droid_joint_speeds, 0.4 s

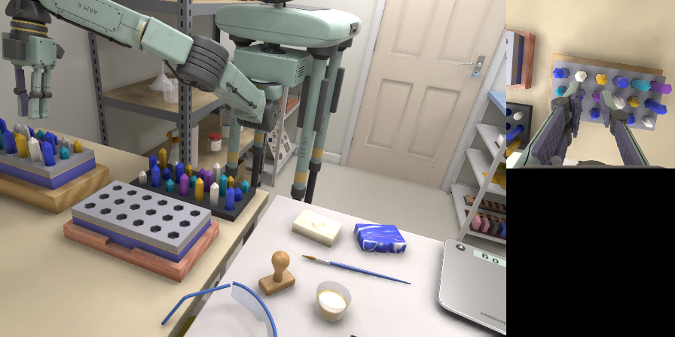R joints -4 121 83 67 77 105 103, 739 -308 1096, 24 5 -97, 20 -98 0, 24. Torso joints 602. Base. Camera 1185 398 1370, -82 -34 -47, -42 90 9

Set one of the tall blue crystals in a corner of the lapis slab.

[-0.20, 0.04, -0.08, 0.20, -0.14, 0.08, -0.33, 0.80, 0.000, 0.000, 0.000, 0.000]
